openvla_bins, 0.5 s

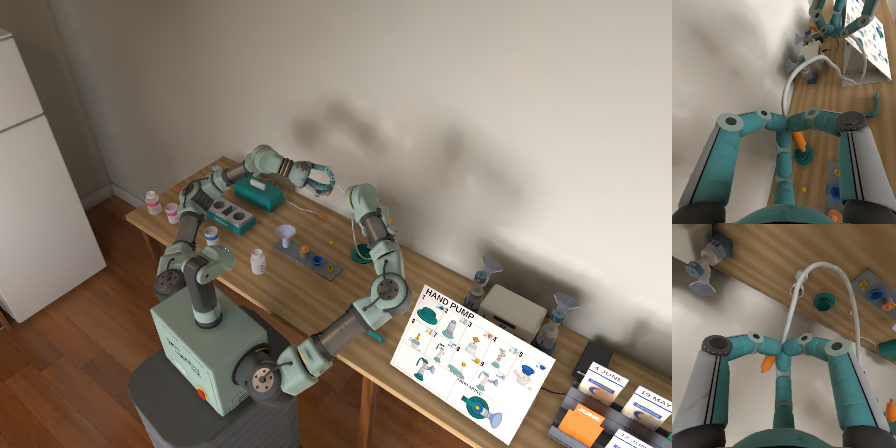R 143 17 1602, 32 36 88, -78 -43 46, 0, tips 0 -13 131, 5 3 135, -5 2 135. L -9 -122 1693, 92 37 14, -18 70 -69, 0, tips 0 13 132, 6 -2 134, -4 -3 134. Base. Camera 1468, 1 -75 -67

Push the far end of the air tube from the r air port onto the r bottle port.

128 128 128 128 128 128 10 128 128 128 128 128 128 128 128 128 128 128 128 128 128 128 10 128 128 128 128 128 128 128 128 128 129 122 128
